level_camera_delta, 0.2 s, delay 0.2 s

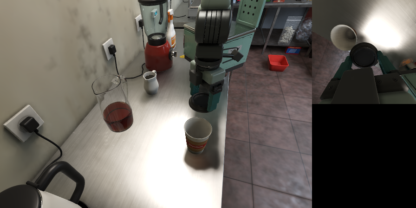R 117 370 403, 0 100 0, -44 0 90, 78. Camera 534, -6 68 73, 100 9 0

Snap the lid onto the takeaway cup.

R458494430500500500498
